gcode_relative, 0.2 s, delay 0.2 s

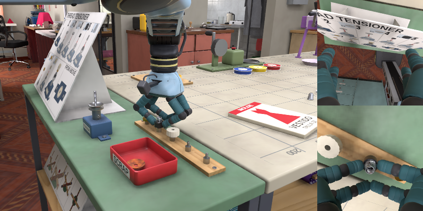R 554 -83 13, 0 0 -100, -34 94 0, 16, tips 18 -16 109, 19 17 108, -19 6 108, -19 -6 108. L 499 312 329, 0 0 -100, 0 -100 0, 112, tips 19 66 131, 19 -66 131, -19 -66 131, -19 66 131. Camera 151 -556 272, 60 73 -32, 77 -63 0

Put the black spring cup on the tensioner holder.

T1 G91 G1 X-11.0 Y10.6 Z26.6 A0.0 B0.0 C3.0 S1.6
